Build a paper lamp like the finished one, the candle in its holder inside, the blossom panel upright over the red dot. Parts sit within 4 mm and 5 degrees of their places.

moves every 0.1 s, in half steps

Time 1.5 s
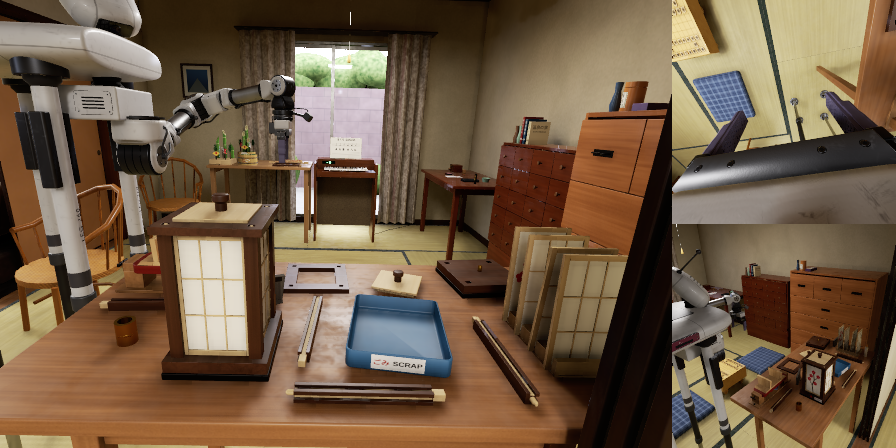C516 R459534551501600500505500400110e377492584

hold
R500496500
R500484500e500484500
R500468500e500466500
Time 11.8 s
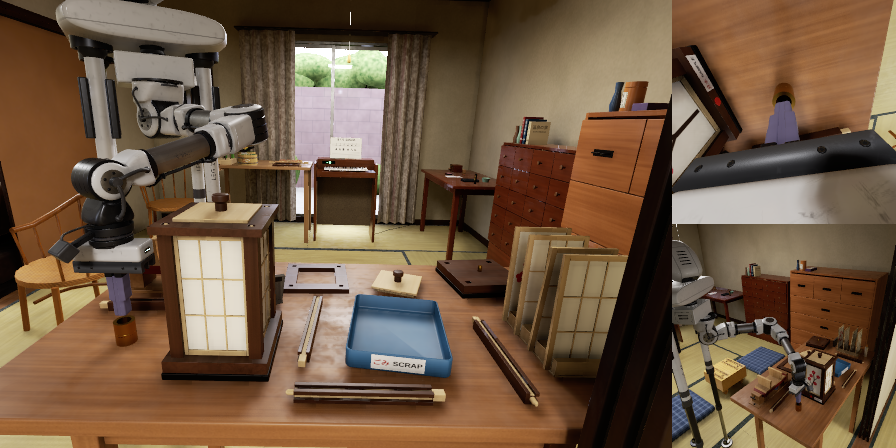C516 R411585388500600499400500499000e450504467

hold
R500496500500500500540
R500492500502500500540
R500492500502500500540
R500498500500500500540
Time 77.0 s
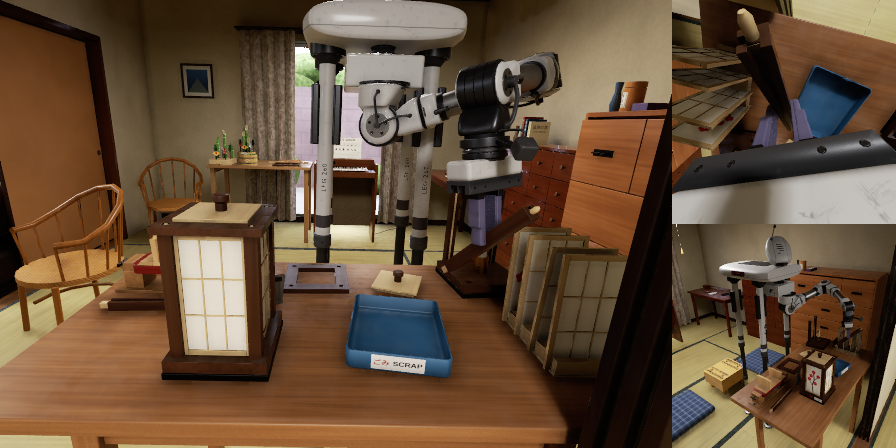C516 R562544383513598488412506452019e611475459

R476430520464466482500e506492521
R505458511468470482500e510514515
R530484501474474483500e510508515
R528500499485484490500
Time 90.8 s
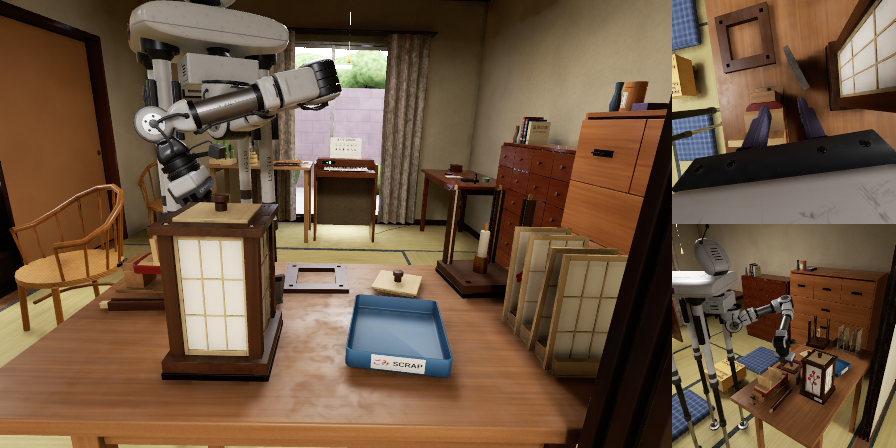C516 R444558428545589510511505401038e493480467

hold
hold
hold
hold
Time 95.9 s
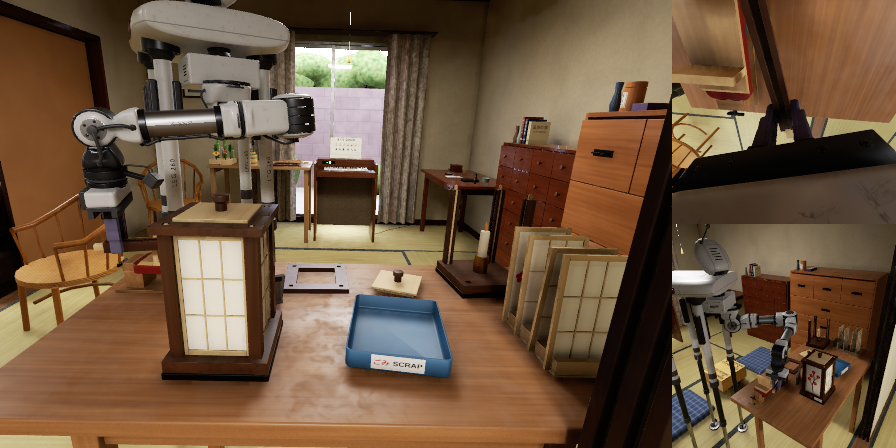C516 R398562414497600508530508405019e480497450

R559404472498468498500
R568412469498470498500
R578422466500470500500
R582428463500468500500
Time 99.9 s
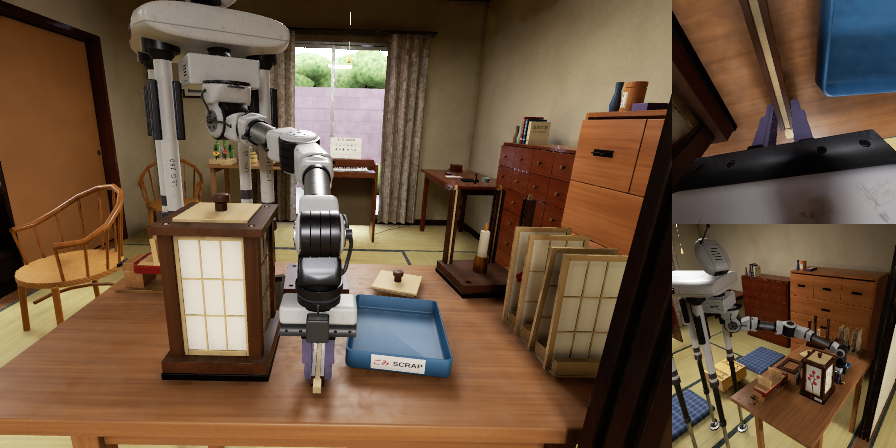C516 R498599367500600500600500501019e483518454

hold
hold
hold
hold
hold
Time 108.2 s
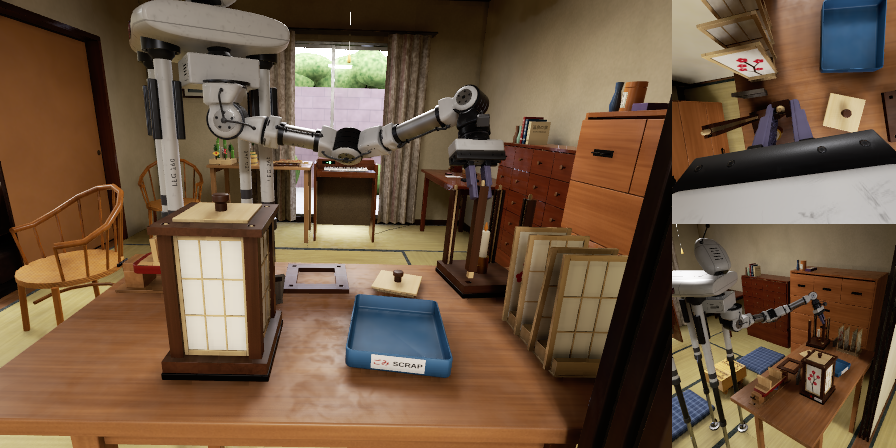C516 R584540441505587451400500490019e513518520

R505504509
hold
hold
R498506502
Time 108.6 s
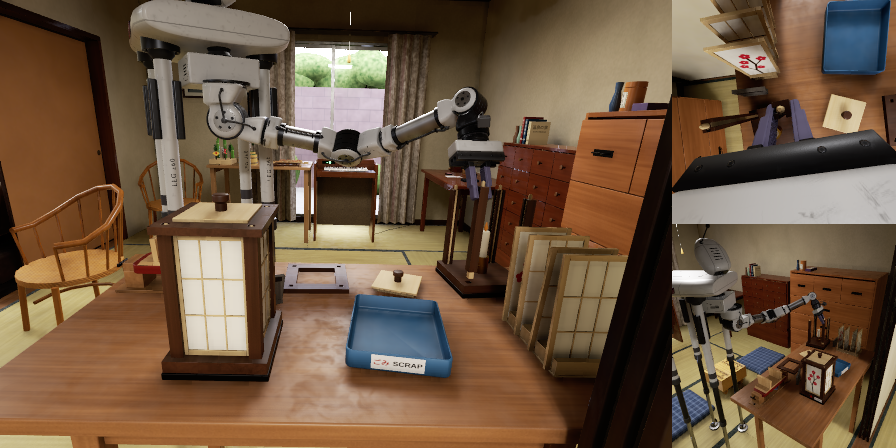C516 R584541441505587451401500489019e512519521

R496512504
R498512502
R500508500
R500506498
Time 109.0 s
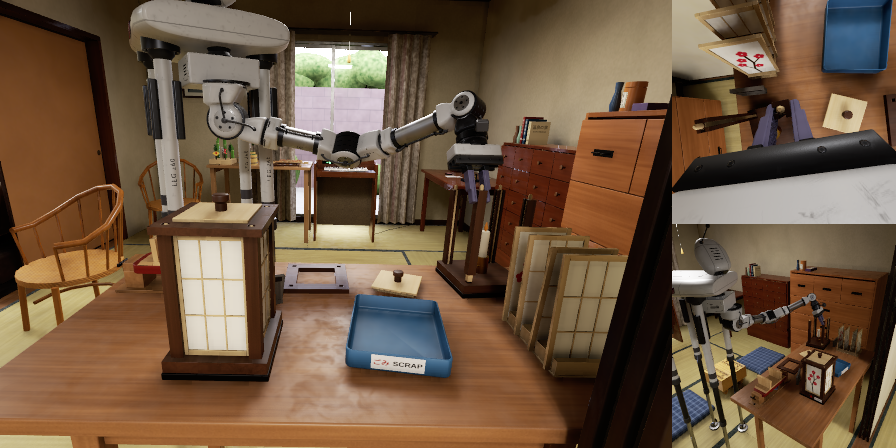C516 R584543442505587451401500489019e512521522

R500506498
R500506498
hold
R498504500
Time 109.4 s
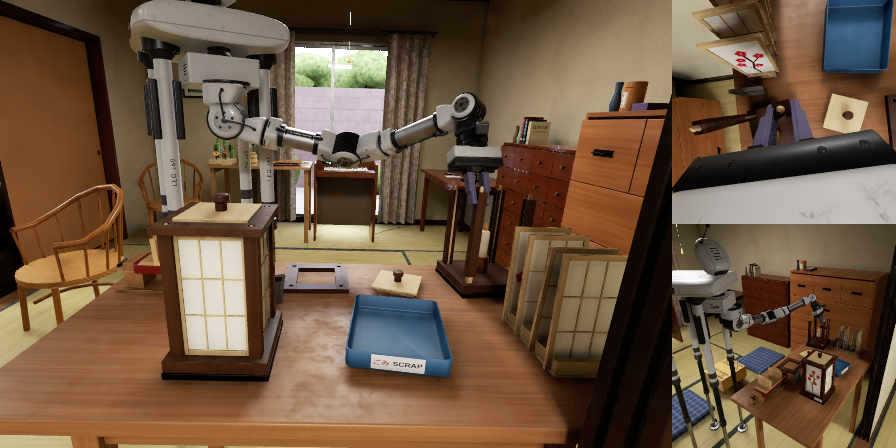C516 R584544441505587451401500489019e512521522

R500506500
R500506502
R500504500
R500502500
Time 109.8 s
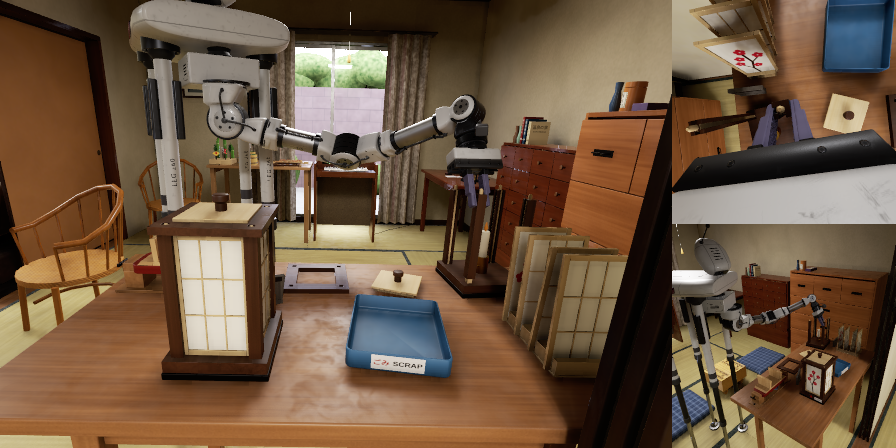C516 R584545441505587451401500489019e512522522

R500502500
hold
hold
R500506500
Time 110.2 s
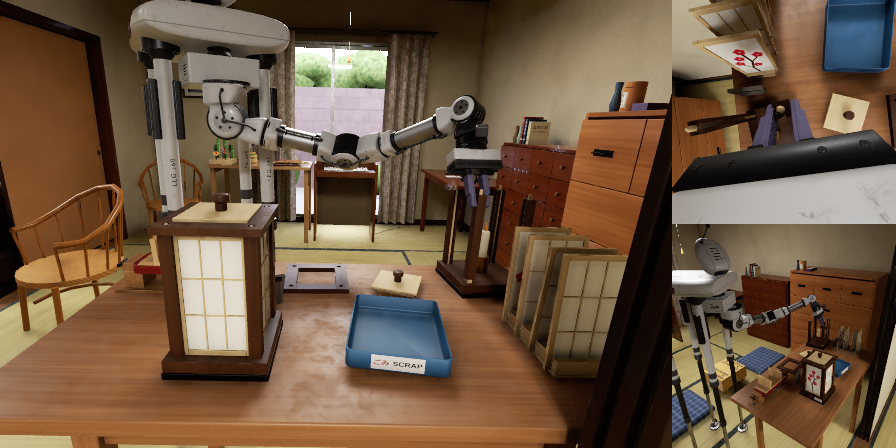C516 R584545441505587451401500489019e512522522

R500514500
R500516500
R500512500
hold
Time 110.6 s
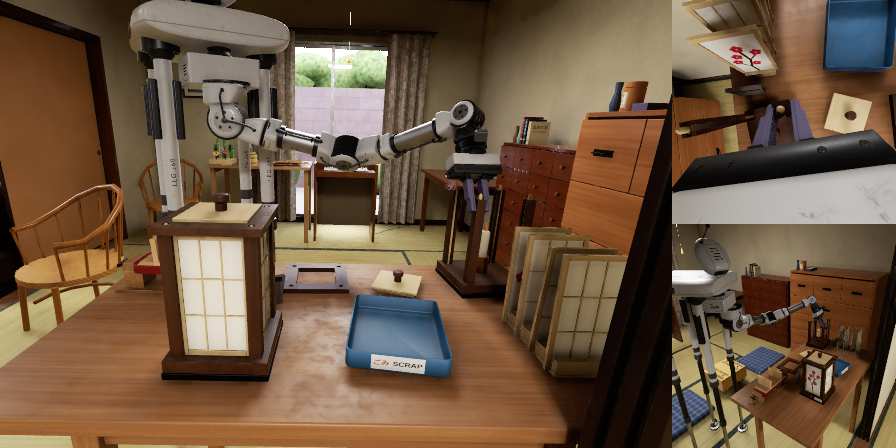C516 R584548441505587451401500489019e511524522

hold
R500504500500500500518
hold
hold
hold
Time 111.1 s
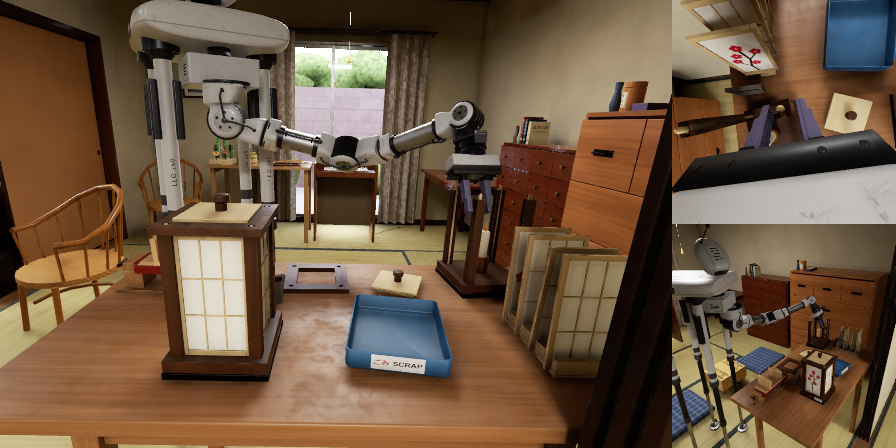C516 R584548441505587451401500489037e511524522

hold
R500498500
hold
hold
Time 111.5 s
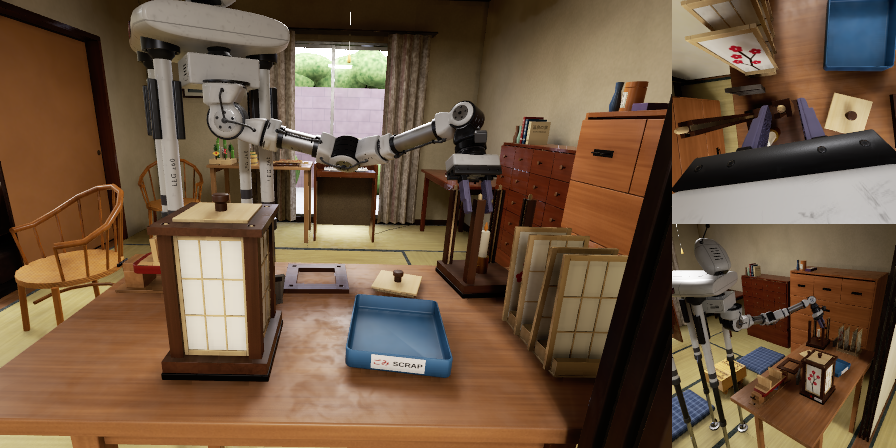C516 R584548441505587451401500489037e511524522

hold
hold
hold
hold
R499478510
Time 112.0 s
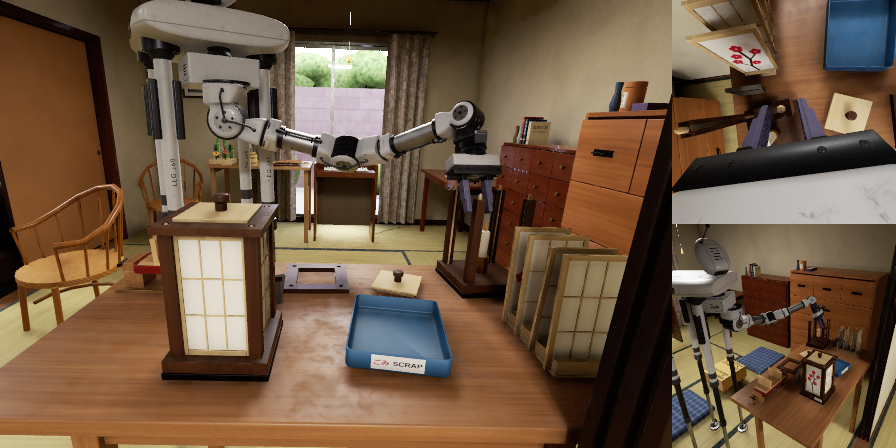C516 R584548442505587451401500489037e511524522

R498452522e503488510
R496426536
R492420535502504500500
R481440512506516501500
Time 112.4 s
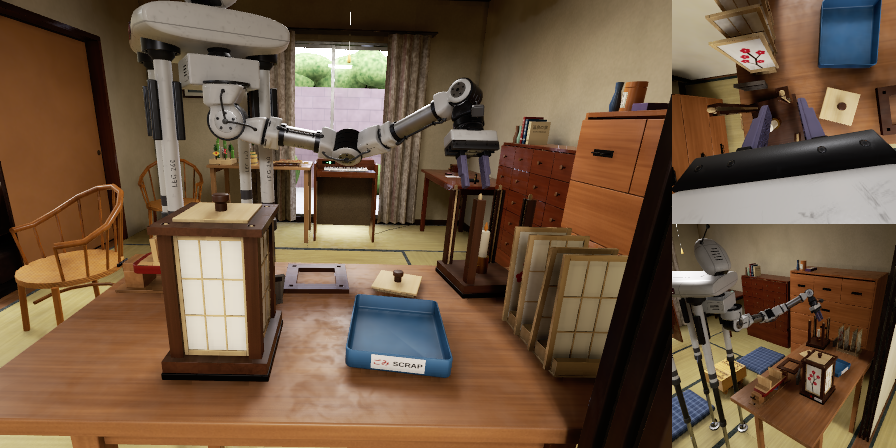C516 R583535447505587451401500490037e512519525

R470470481510530499500
R464492462512538499500
R462500460512538499500
R462502462510538497500
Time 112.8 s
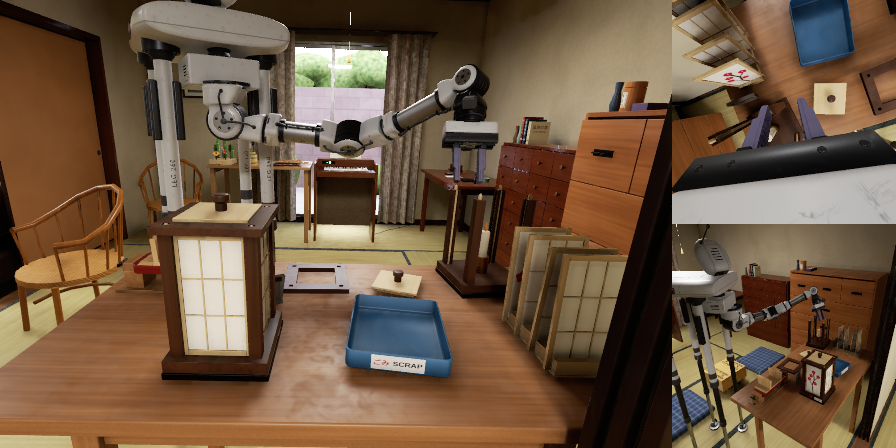C516 R575531441493591459401501517037e513513519

R464502462511538495500
R464504462511538495500
R464504460511538495500
R466504462511538495500
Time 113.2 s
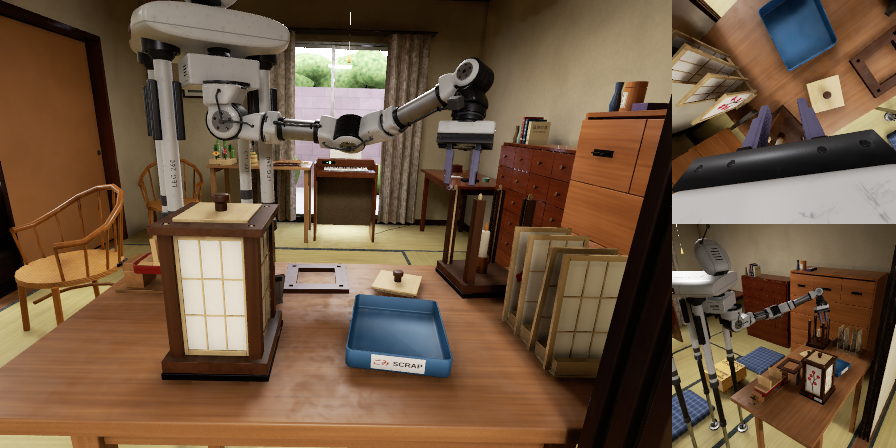C516 R567532433487594469410502544037e513509510

R466504462511538495500
R466506462511538493500
R468506464509534493500e495478473
R480504478505522494500
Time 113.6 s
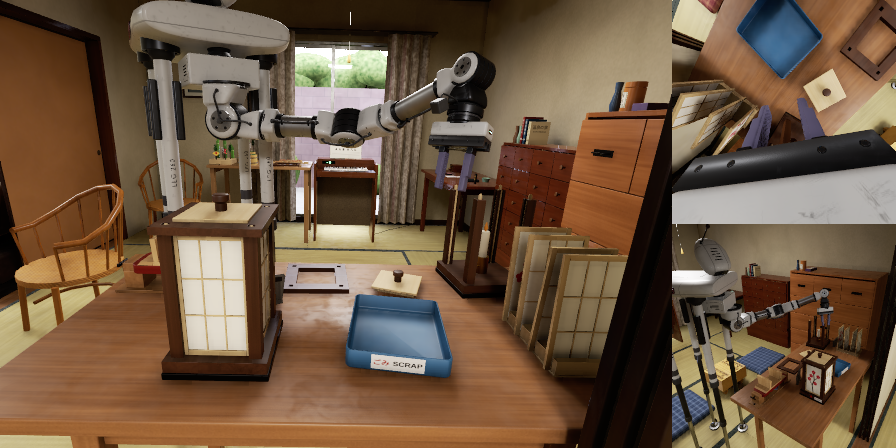C516 R560533425485597479424502565037e512505502

hold
hold
hold
hold
B502504500
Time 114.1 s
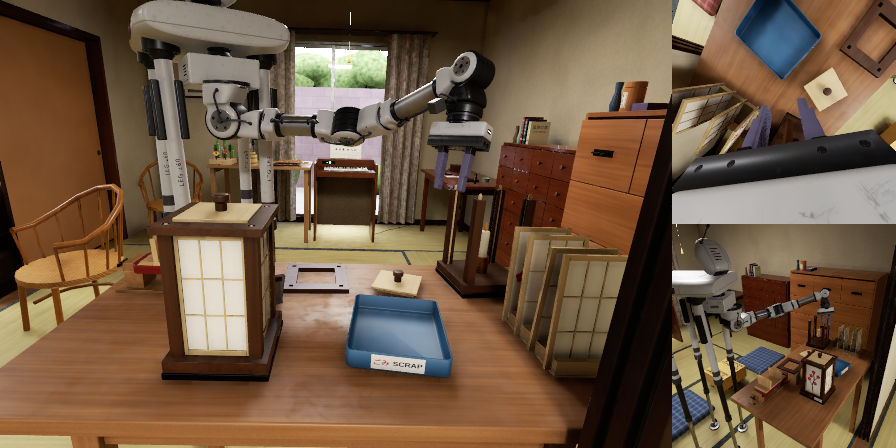C516 R560533425485597479425503567037e512504502

B506509500
R502502500 B510516500
B513522500
B517529501
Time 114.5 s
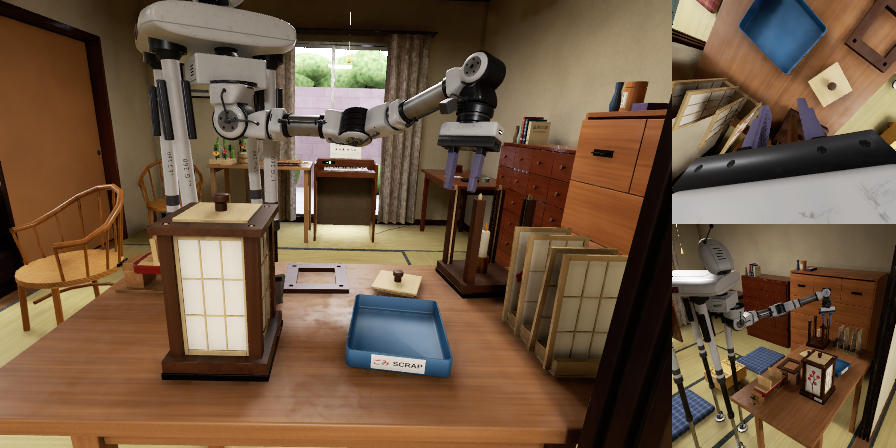C516 R567533425485597479425503566037e519504502

B520533501
B522537501
B524540500
B525542500
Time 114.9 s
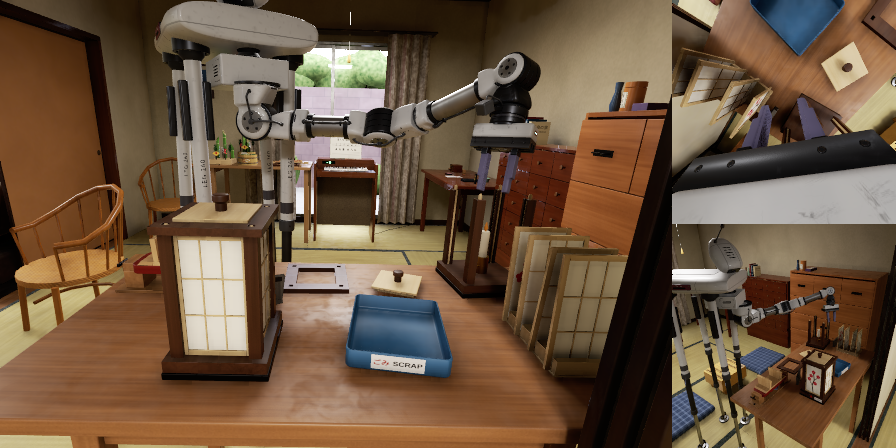C516 R585533425485597479425503566037e537504502

B525542500
B525542501
B524541501
B523538501
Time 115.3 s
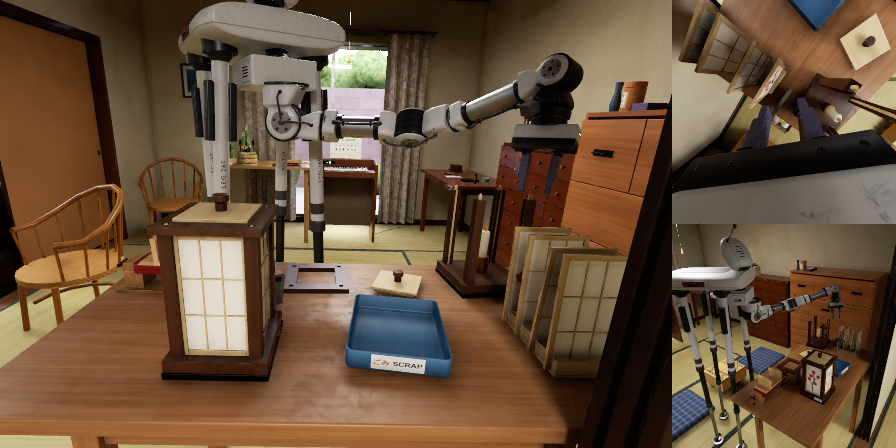C516 R606533425485597479425503566037e557504502

B521534500
B518529500
B514524500
B511519501
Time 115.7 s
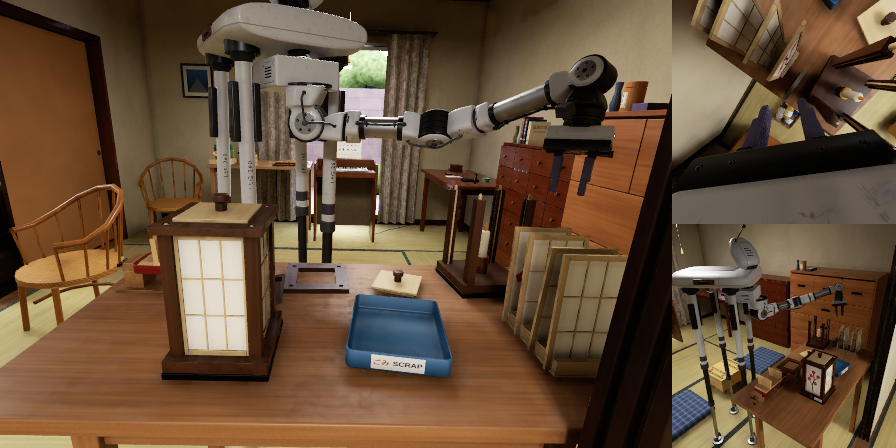C516 R621534425485597479425502566037e572504502

B507512501
B503505500
hold
hold
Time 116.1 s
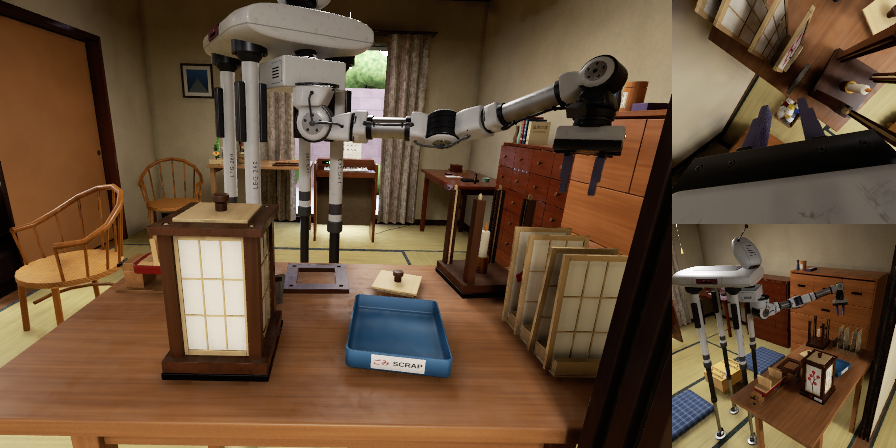C516 R624533425485597479425502566037e576504502

hold
hold
hold
hold
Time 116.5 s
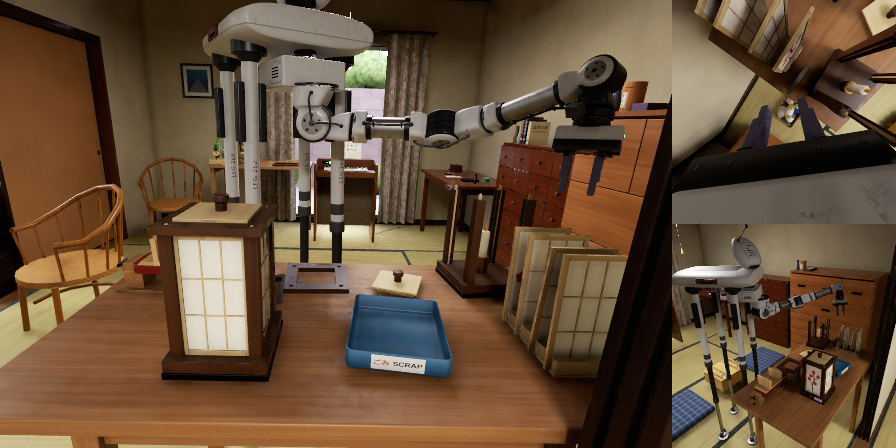C516 R624533426485597479425503566037e576504502

R486502484502516496500
R473506469507530493496
R466508460507538491500
R466508460507538491491
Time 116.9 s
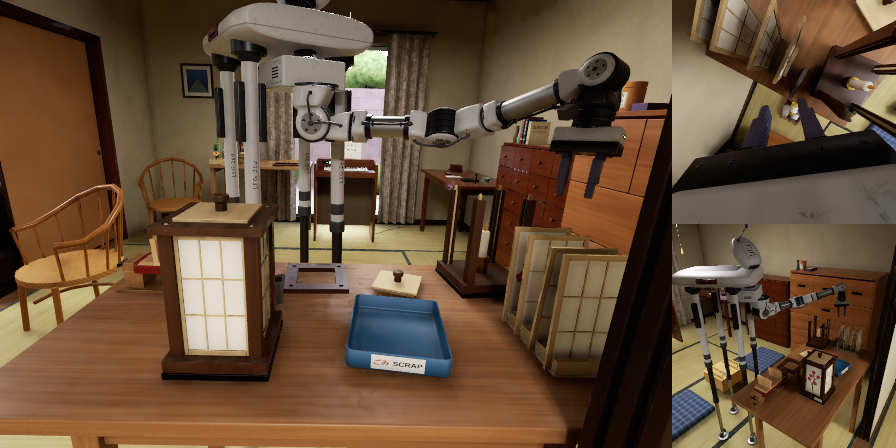C516 R620534420486598485438503578034e575503498

R468508462505538488500
R468508460505538488495
R468510460505538488500
R466510458503538488495
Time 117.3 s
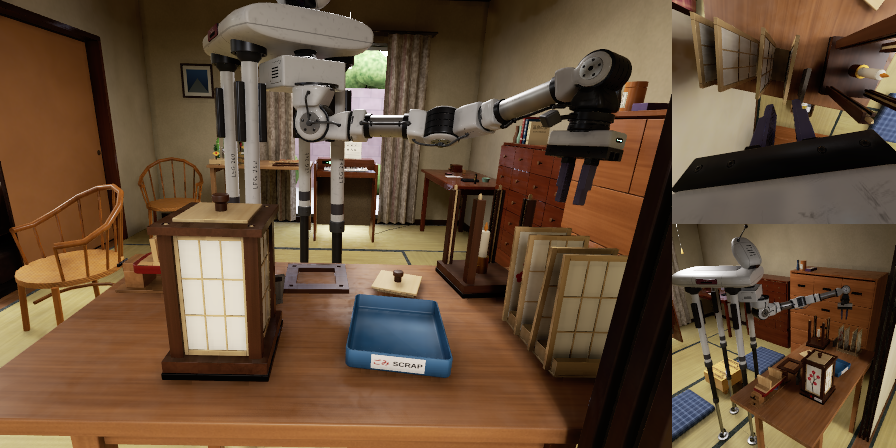C516 R613536412491599492462504592023e573502491

R468512460501538488500
R470516463501538488500
R472522463501538488500
R476524465501536490500
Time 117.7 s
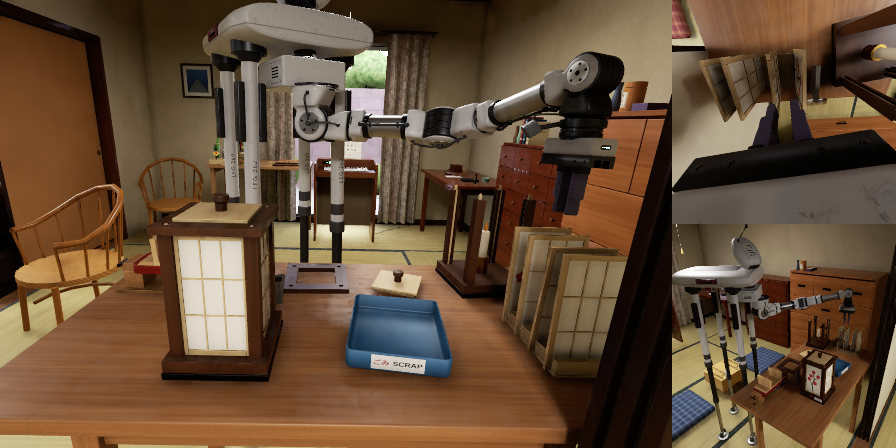C516 R606540404498600495489505599018e571503487

R486516480501524494500
hold
R500500500
hold
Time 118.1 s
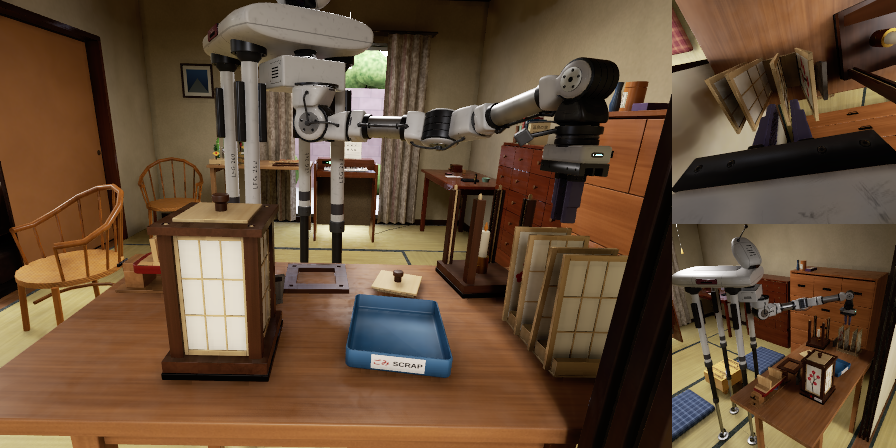C516 R605542402500600496500504600018e571504486

R498504498
R498522496
R499544494500498500500
R500558496
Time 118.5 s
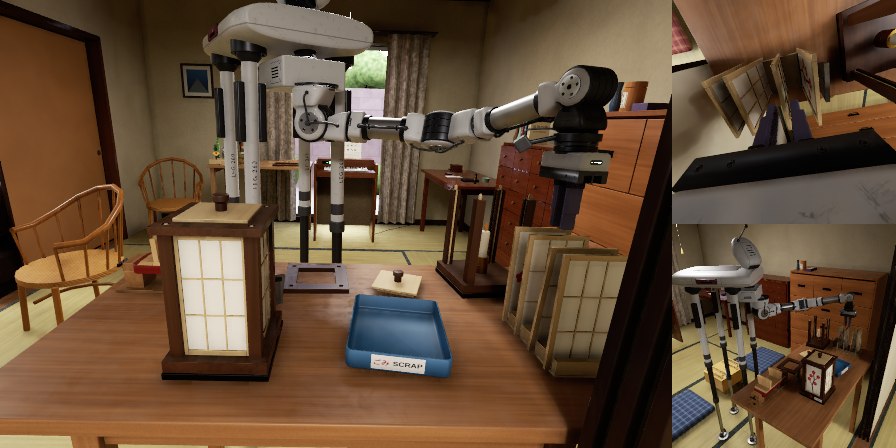C516 R604546401500600496499504600018e571506486

R500558496
R500544498
R500530498
R500516500
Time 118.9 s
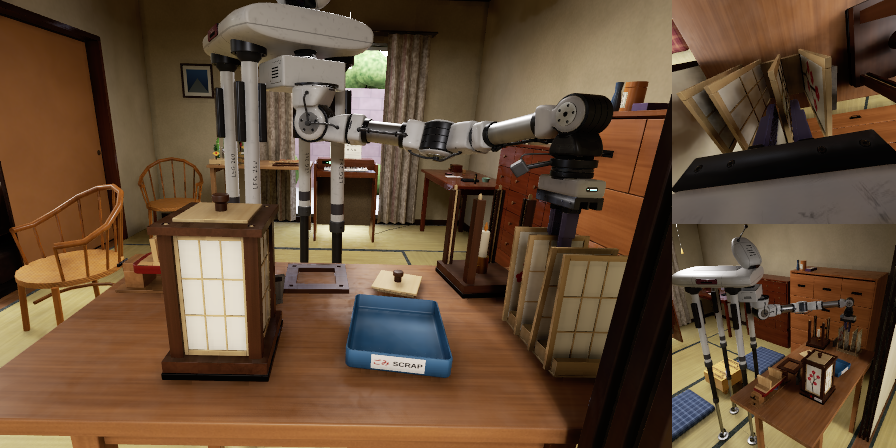C516 R604556400500600495499505600018e570511486

hold
hold
R500500500500500500492
hold
hold
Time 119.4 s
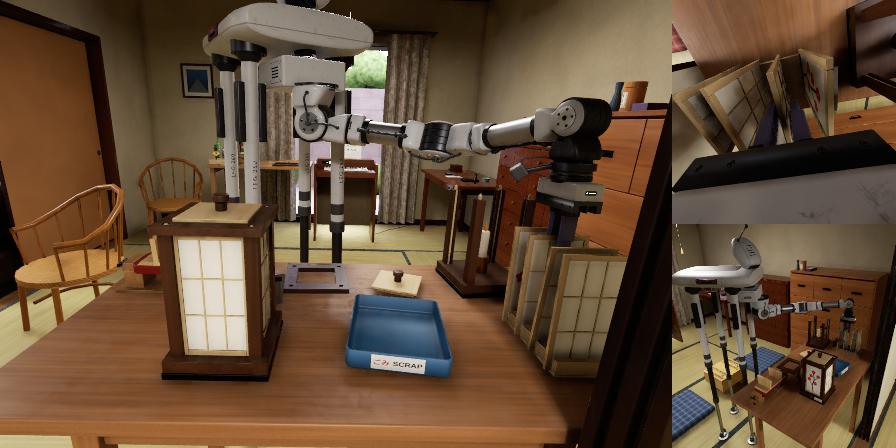C516 R604557400500600496499504600011e570511486

hold
R500498500500500500496
hold
R500500500500500500497
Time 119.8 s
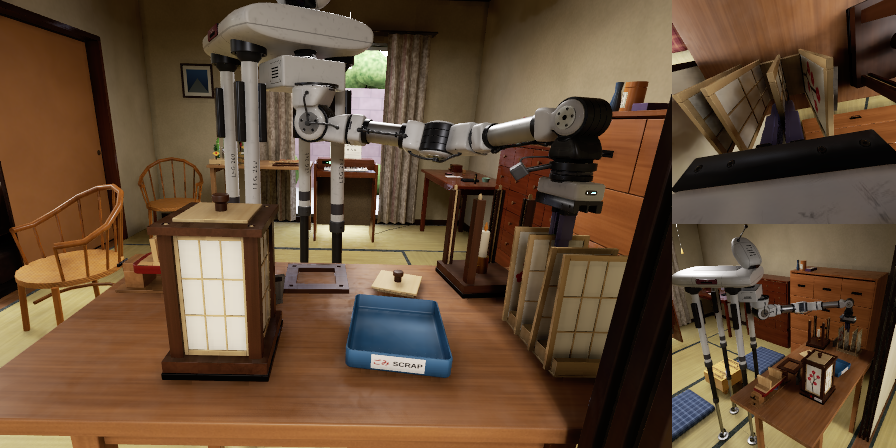C516 R604556400500600495499505600006e570511486

hold
R500496500
R500476502
R500452502
R500440502
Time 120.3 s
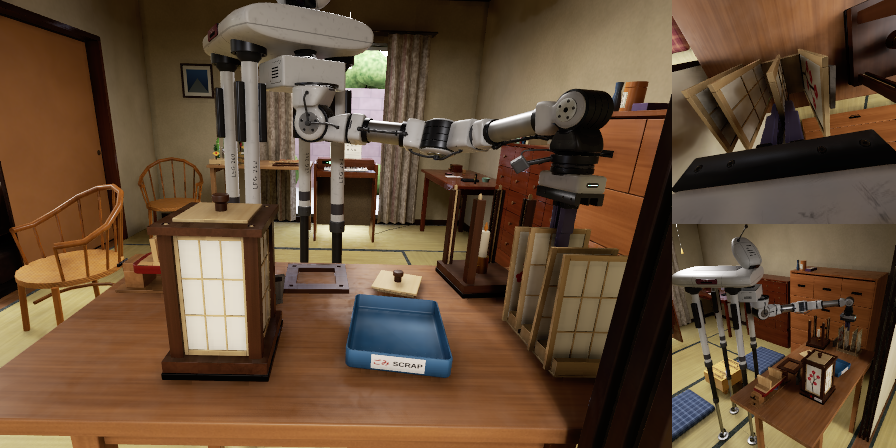C516 R604552401500600495499505600005e571509486

R500442502
R500464502
hold
hold
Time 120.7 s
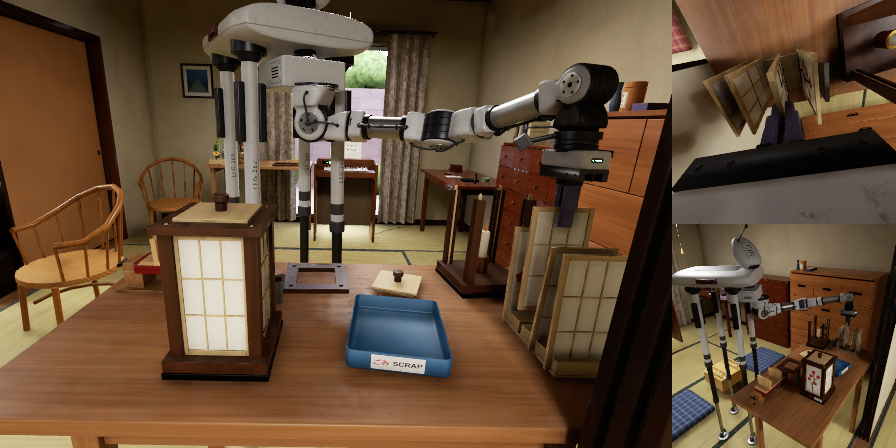C516 R604544401500600496499504600005e571504485

hold
R492470501500514500500
R482440502502528500500
R469422507502534500500
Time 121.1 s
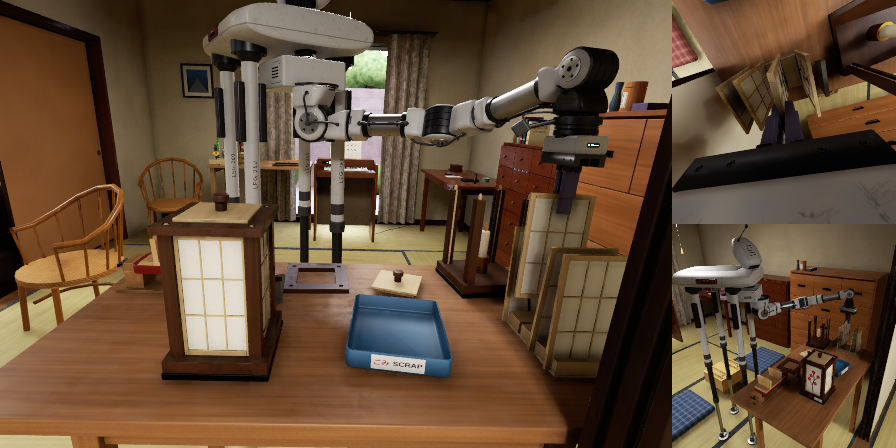C516 R602536401500600496512504599005e571501485

R459426510502536500500e502448516
R450430515500538500500e507434531
R446434520500538500500e506432537
R443438526502538500500e502432538
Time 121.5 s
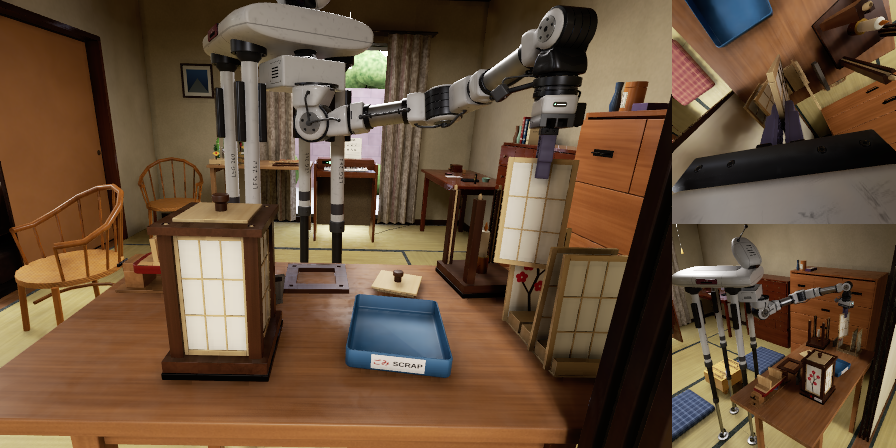C516 R591522405500600497538503592005e572489491

R442442530502538500500e500434540
R442446536502538500500e497438544
R445446542502536502500e499454544
R451448549502536502500
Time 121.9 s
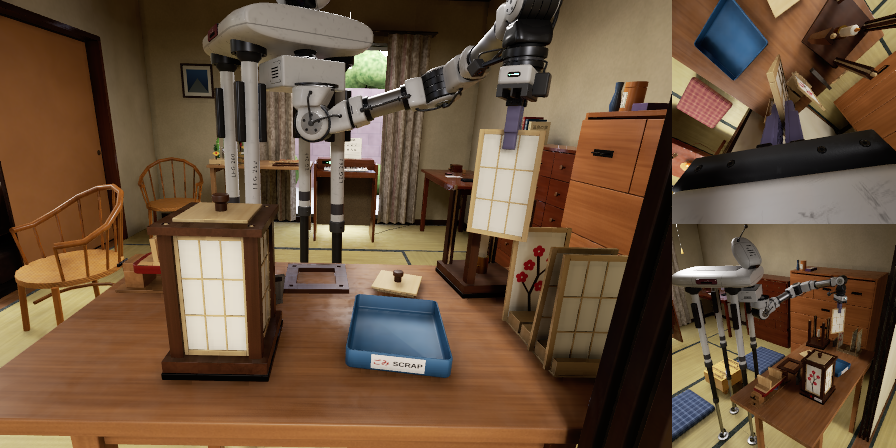C516 R580510413499600498561502579005e572477500

R456450556502538500500
R463454562500538500500e502478557
R470454569500538500500e495462566
R484458575502538500500e495468570
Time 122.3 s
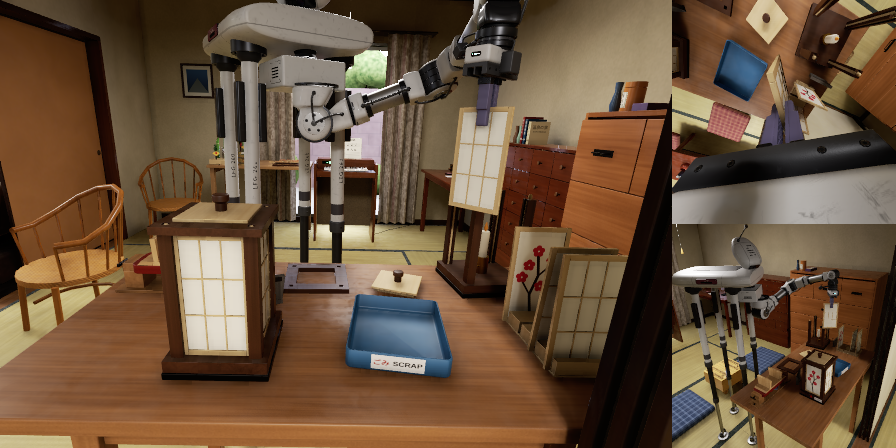C516 R572500426500600499581501559005e572471511

R493462580502538500500e497482568
R505470581502538500500
R515474582502536500500e494492572
R524480581502536500500e488484575
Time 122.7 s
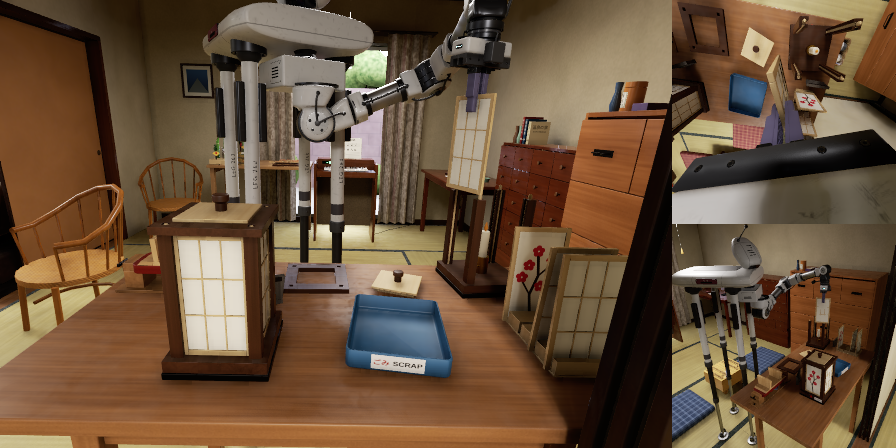C516 R574495441500600500593500538005e571468526

R530484578500536500500e488494571
R533494568500534500500e491504561
R534504556500530500500e486496553
R521506532502518500500e486488533
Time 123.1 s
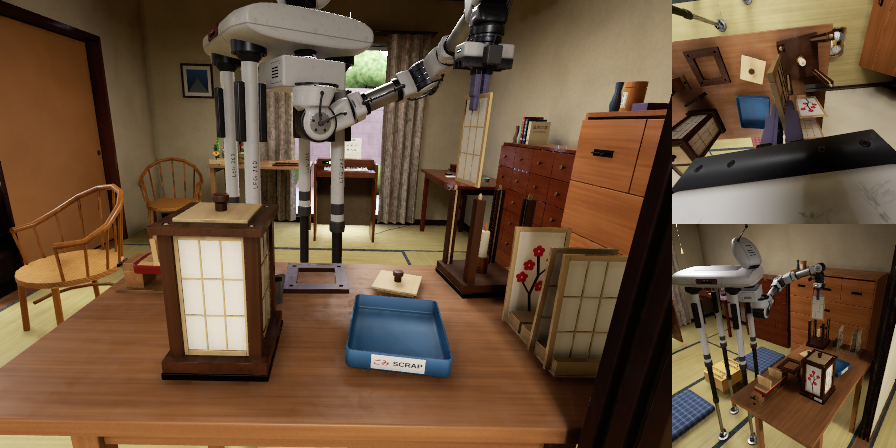C516 R581494456500600500599500513005e568467539

R507502513
hold
hold
R504508496
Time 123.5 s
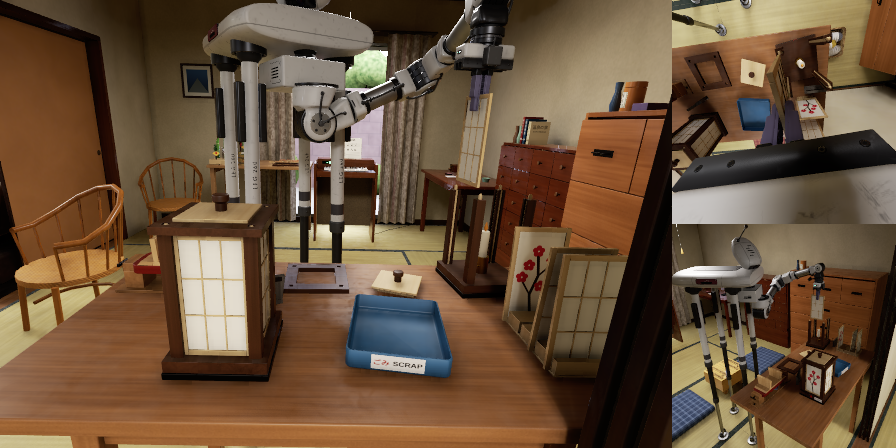C516 R581494457500600500599500512005e568466541

R507516495
R504520496
R500518498
R500516500
